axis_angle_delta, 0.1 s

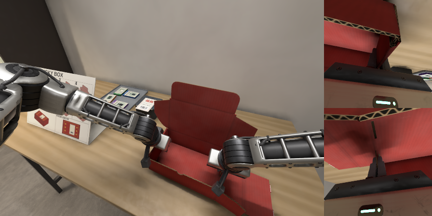R 447 -113 36, 39 -7 -92, 15 99 -1, 2. L 485 126 40, 47 -10 -88, 20 98 -1, 10. Base. Camera 123 22 508, 78 21 -59, 26 -97 0

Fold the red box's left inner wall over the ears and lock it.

right position: 0.1 0.2 0.0; rotation: 0.35 -0.68 0.64 0.7; gripper: 0.0
left position: 0.1 0.3 -1.8; rotation: 0.83 0.39 0.41 0.7; gripper: 0.8
base: 0.0 0.0 0.0
